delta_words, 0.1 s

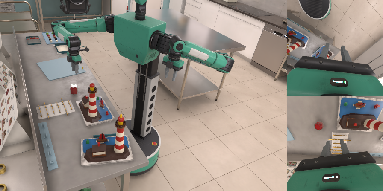R -392 824 1444, 0 100 -2, 67 -1 -74, 33. L 221 674 1197, -1 100 2, 78 2 -63, 40. Base. Camera 1085, 6 56 82, 100 -10 0

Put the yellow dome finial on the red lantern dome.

R left 24 down 17 away 46 tipaway 0 close 3 L right 0 tipaway 0 B500500500
